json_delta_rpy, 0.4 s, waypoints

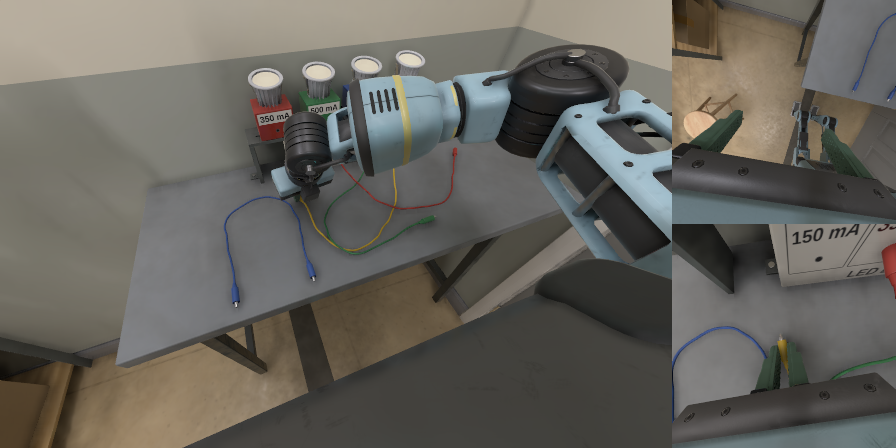R 606 -87 873, 45 4 -89, 12 -99 2, 11. L 350 328 1134, 0 0 -100, 0 -100 0, 110. Base. Head -20 51. Camera 200 -26 1263, 59 -22 -78, -35 -94 0

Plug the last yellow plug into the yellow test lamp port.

{"right": {"position": {"x": -14.4, "y": -139.3, "z": 64.9}, "rotation": {"roll": 0.5, "pitch": -0.5, "yaw": -3.4}, "grip": 0.00}, "left": {"position": {"x": -0.5, "y": -0.6, "z": 0.4}}, "base": {"forward": 0.2, "left": 0.0, "turn_left": 0.0}}
